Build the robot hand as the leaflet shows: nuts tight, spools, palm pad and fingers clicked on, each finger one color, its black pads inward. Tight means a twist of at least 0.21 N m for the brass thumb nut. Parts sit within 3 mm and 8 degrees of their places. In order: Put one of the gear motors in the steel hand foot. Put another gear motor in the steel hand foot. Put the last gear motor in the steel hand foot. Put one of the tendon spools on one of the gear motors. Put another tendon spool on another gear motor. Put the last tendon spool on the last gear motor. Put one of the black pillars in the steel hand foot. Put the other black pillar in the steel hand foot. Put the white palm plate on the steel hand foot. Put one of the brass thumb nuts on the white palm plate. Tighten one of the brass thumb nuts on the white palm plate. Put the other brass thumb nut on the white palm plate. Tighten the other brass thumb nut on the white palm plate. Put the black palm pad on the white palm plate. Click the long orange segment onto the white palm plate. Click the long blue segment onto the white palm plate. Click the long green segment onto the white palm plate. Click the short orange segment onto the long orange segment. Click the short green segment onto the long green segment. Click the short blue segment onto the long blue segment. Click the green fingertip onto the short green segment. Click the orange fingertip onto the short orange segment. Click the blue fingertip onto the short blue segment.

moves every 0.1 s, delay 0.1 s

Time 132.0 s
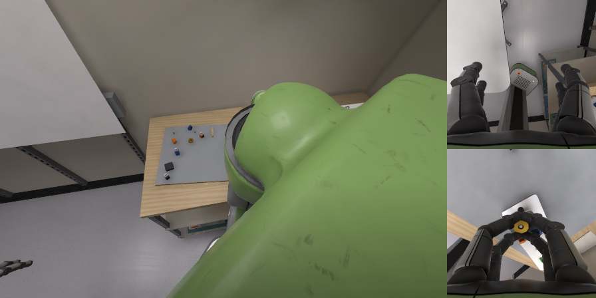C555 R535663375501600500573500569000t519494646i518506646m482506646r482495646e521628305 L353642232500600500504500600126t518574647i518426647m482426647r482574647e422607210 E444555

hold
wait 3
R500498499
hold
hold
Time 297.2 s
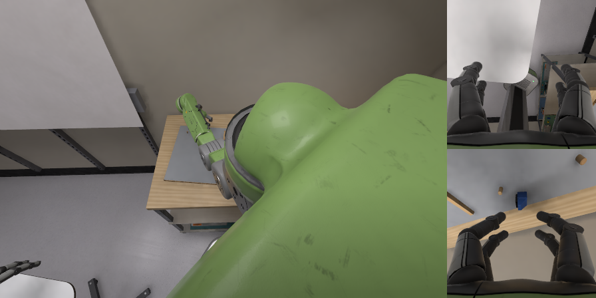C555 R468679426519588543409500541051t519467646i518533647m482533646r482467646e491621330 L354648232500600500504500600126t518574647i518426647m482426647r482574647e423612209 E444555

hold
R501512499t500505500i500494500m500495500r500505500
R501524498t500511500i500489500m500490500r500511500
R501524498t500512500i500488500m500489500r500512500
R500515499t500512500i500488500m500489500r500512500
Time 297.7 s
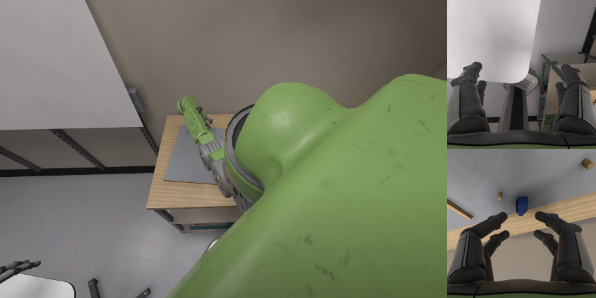C555 R469685426519588542409501541036t519474647i518526647m482526646r482474647e491622330 L354648232500600500504500600126t518574647i518426647m482426647r482574647e423612209 E444555

R500508498t500512500i500488500m500489500r500512500
R500503498t500501500i500497499m500498500r500502499
Rt500506497i500489496m500491497r500509496
Rt500513494i500481491m500484493r500516492
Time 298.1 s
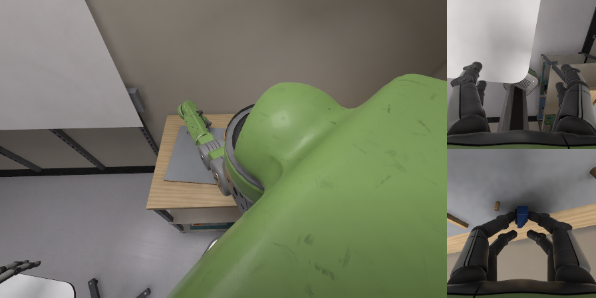C555 R468689426519588543409500541019t519483647i518518647m482517646r482484646e491622331 L354648232500600500504500600126t518574647i518426647m482426647r482574647e423612209 E444555

Rt500517492i500476489m500479490r500521490
Rt500516493m500485493r500515494
R501497499t500517493i500476490
R501489499
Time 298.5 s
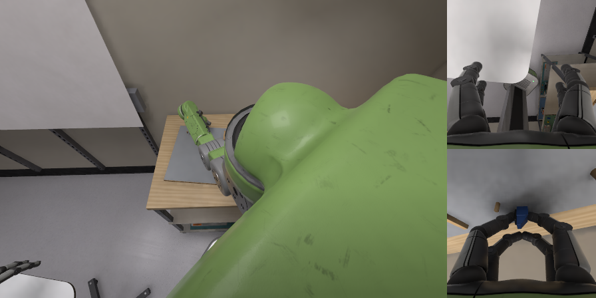C555 R468689426519588543409500541016t519484646i518516646m482506642r482495641e491622330 L354648232500600500504500600126t518574647i518426647m482426647r482574647e423612209 E444555

R502481500r500511495
R506477502
R513476502
R527475498500501500500
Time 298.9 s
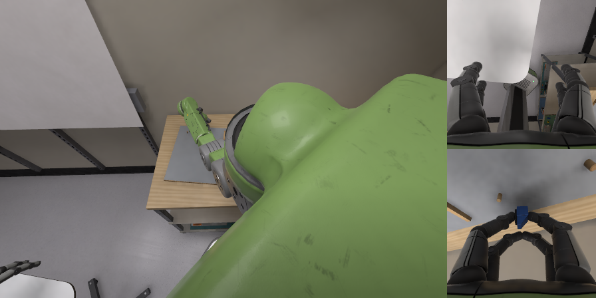C555 R470681427519588543409500540016t519485646i518516646m482507642r482496642e493622330 L354648232500600500504500600126t518574647i518426647m482426647r482574647e423612209 E444555

R541477490
R552477482
R557477476
R559477472
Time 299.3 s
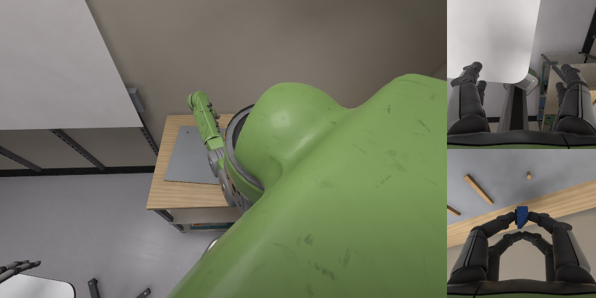C555 R488671422519588543409499541016t519485646i518516646m482507642r482496642e503629321 L354648231500600500504500600126t518574647i518426647m482426647r482574647e423612209 E444555

R560477470
R561477468
R562478465
R563478462
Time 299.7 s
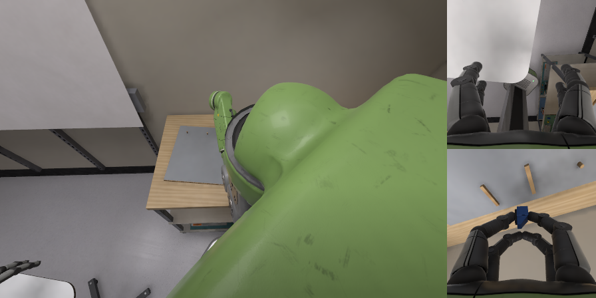C555 R513661409518588543409499541016t519485646i518516646m482507642r482496642e513633309 L354648232500600500504500600126t518574647i518426647m482426647r482574647e423612210 E444555

R563477459
R562477455
R560477452499502499500
R555476450
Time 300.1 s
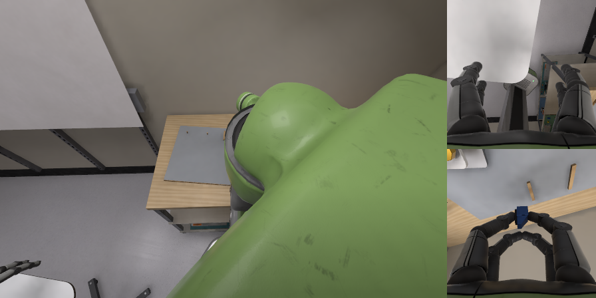C555 R539652391519588543409499541016t519485646i518516646m482507642r482496642e519634296 L354648232500600500504500600126t518574647i518426647m482426647r482574647e422612210 E444555

R549477449
R534482456
R519488467
R508494482
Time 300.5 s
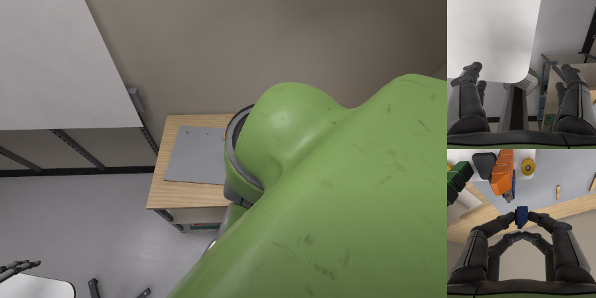C555 R557643372519588543409499542016t519485646i518516646m482507642r482496642e519633288 L353648232500600500504500600126t518574647i518426647m482426647r482574647e422612210 E444555

R503499494
hold
hold
hold
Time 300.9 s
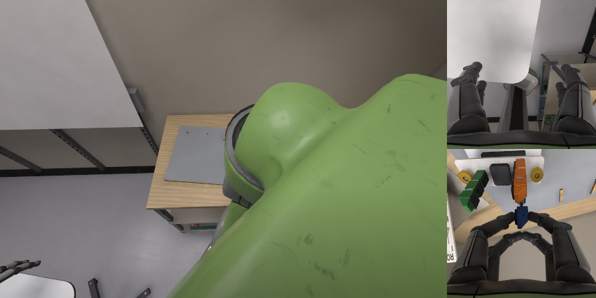C555 R558642370520588542409500542016t519485646i518516646m482507642r482496642e519632287 L353648232500600500504500600126t518574647i518426647m482426647r482574647e423612210 E444555

hold
R502499498
R502500498
hold
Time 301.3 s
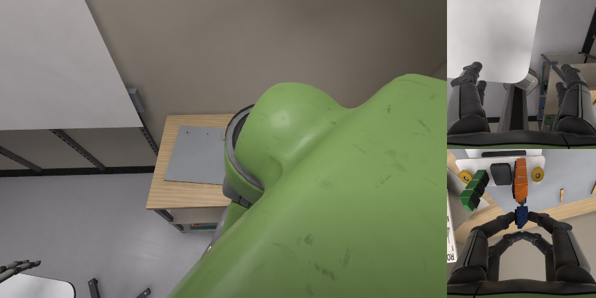C555 R558642369520588542409500542016t519485646i518516646m482507642r482496642e519632287 L353648232500600500504500600126t518574647i518426647m482426647r482574647e422612210 E444555

hold
hold
R501505499500499500500
R501509499
R500510499500499500500
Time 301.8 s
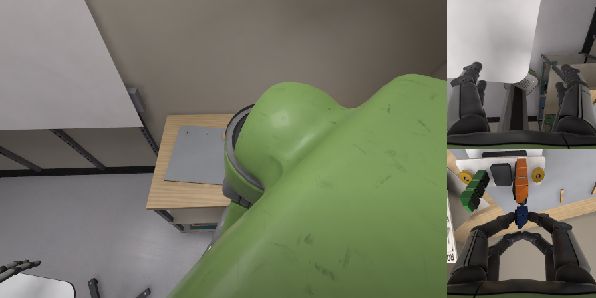C555 R558644369520588542409500541016t519485646i518516646m482507642r482496642e519633286 L353648232500600500504500600126t518574647i518426647m482426647r482574647e422612210 E444555

R500509499
R501508499
R501507499
R501509499
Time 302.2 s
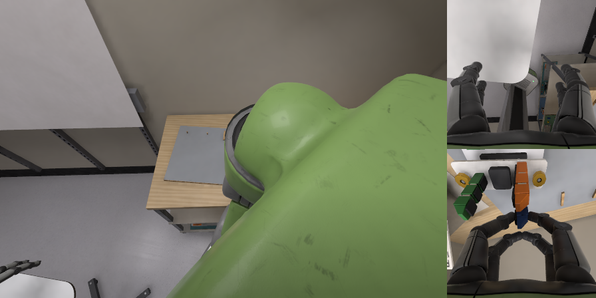C555 R558647370520588543409501541016t519485646i518516646m482507642r482496642e518634285 L353648232500600500504500600126t518574647i518426647m482426647r482574647e423612210 E444555

R501510499
R501510499
R501507500
R501501499
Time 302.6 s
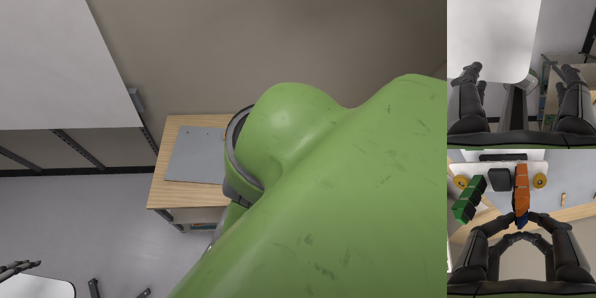C555 R558649370520588543409501541015t519485646i518516646m482507642r482496642e518635285 L353648232500600500504500600126t518574647i518426647m482426647r482574647e423612210 E444555

R501496499
R501496499
hold
hold
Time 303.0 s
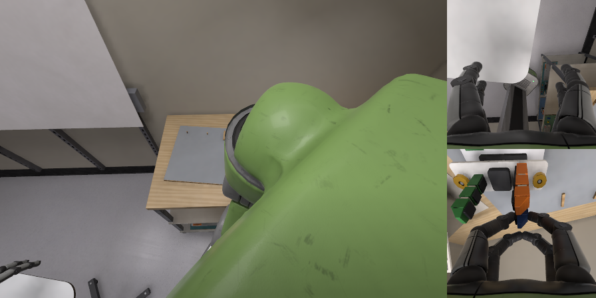C555 R558648369519589542409500541016t519484646i518516646m482507642r482496642e518634284 L353648232500600500504500600126t518574647i518426647m482426647r482574647e422612209 E444555

hold
R501498499t500508497i500487495m500494498r500506498
R501499499t500499500i500499500m500499500r500501500
R500498498i500501500m500501500r500499500
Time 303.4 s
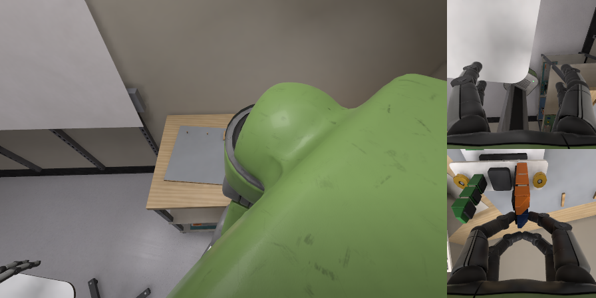C555 R558648369520588543409501541017t519484646i518517647m482507643r482495642e518634285 L353648232500600500504500600126t518574647i518426647m482426647r482574647e422612210 E444555

R500495498t500499500i500501500m500501500r500498500
R501484499t500498499i500501499m500502499
R501475498t500497500i500502500m500502500r500498500
R499478491t500492500i500508500m500512502r500487502
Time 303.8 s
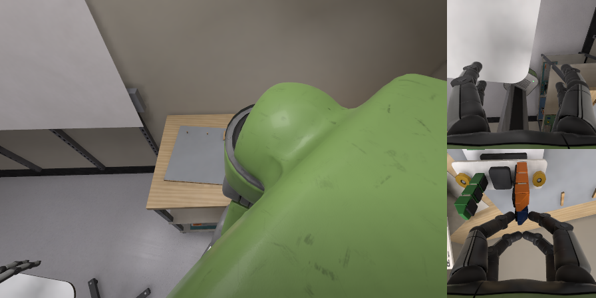C555 R558643369520588543409501541021t519482646i518519647m482509642r482493642e519632287 L353648232500600500504500600126t518574647i518426647m482426647r482574647e422612210 E444555

R496486480500502501500t500487500i500513500m500519503r500479503
R492490463500504500500t499483500i500517500m500524503r500474503
R489491449500505500500m500518502r500480502
R487491441500505500500m500511501
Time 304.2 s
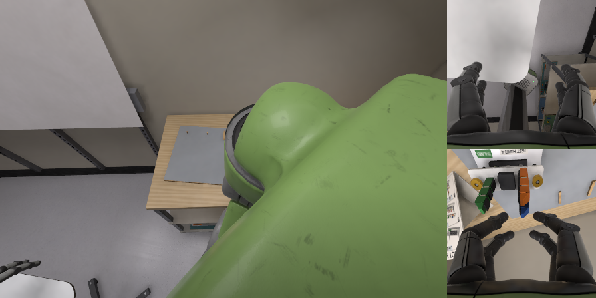C555 R555637358521588542410500544052t519466646i518533647m482530646r482471646e514631276 L353648232500600500504500600126t518574647i518426647m482426647r482574647e422612209 E444555

R487491442500506500500
R490491456499505501500
R494493472499503501500
R498497487m500501500r500499500
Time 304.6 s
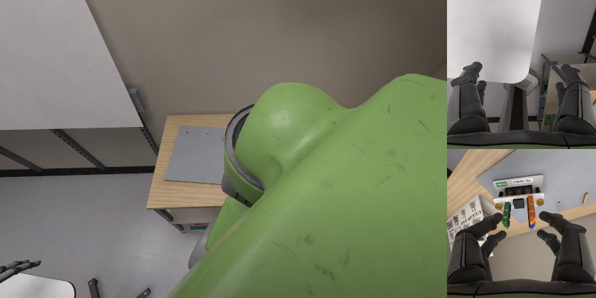C555 R551633338524588541414500551060t518462646i518538647m482537646r482463646e505628263 L354648232500600500504500600126t518574647i518426647m482426647r482574647e423612211 E444555

R501500497
hold
hold
R501500499
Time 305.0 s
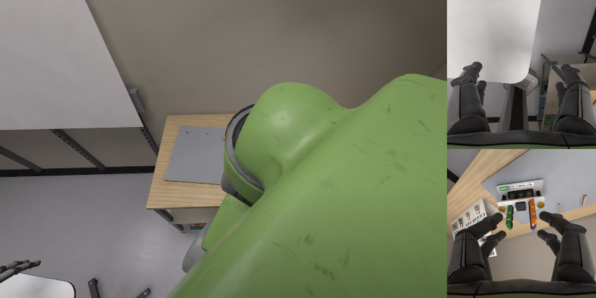C555 R550632335524588541414500551060t518462646i518538647m482537646r482462646e504628261 L353648232500600500504500600126t518574647i518426647m482426647r482574647e422612210 E444555

hold
hold
hold
hold
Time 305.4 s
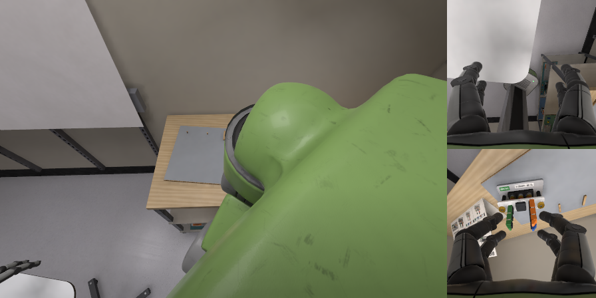C555 R550632335524588541414500551060t518462646i518538647m482537646r482462646e504628262 L353648232500600500504500600126t518574647i518426647m482426647r482574647e423612210 E444555

hold
hold
hold
hold
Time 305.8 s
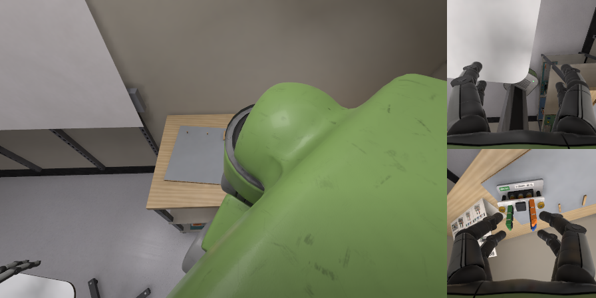C555 R550632335524588541414500551060t518462646i518538647m482537646r482462646e504628262 L353648232500600500504500600126t518574647i518426647m482426647r482574647e422612210 E444555

hold
hold
hold
hold
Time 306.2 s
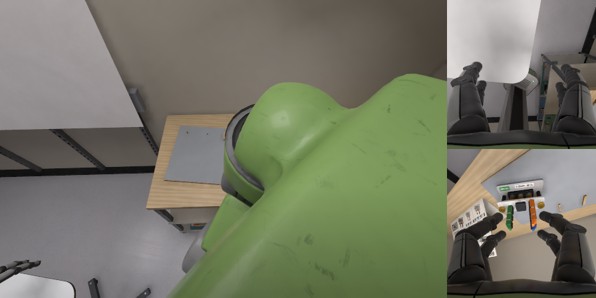C555 R550632335524588541414500551060t518462646i518538647m482537646r482462646e504628262 L353648232500600500504500600126t518574647i518426647m482426647r482574647e423612210 E444555

done
